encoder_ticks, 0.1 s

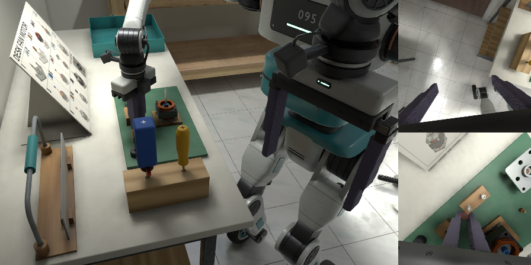R joints 100 60 -117 107 -90 71 -58, 430 -309 24, 0 0 -100, -97 -25 0, 17. L joints 130 39 -116 78 -61 97 -146, 505 270 302, 0 0 -100, 0 -100 0, 128. Torso joints 332. Base. Camera 875 441 652, -54 -59 -61, -75 66 3
3190,2731,717,3271,1021,2860,1384,17,3527,2490,727,2937,1357,3155,388,128,332,0,0,2048

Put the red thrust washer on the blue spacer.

3211,2739,730,3280,1035,2887,1382,11,3527,2490,727,2937,1357,3155,388,128,332,0,0,2048
